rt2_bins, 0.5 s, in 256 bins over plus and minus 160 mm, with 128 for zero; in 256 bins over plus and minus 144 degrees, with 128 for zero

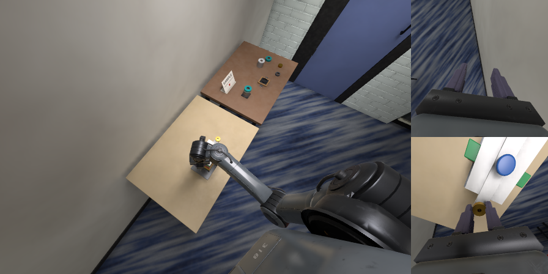R 396 -167 188, 1 0 -100, -62 -78 -1, 29. L 304 766 418, 3 65 -76, 100 -4 0, 54. Base. Head -41 65. Camera 206 -39 1019, 32 -27 -91, -65 -76 0

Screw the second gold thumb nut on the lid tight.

0 128 128 128 128 128 72 255 128 128 128 128 128 128 108 128 128 128 128 128
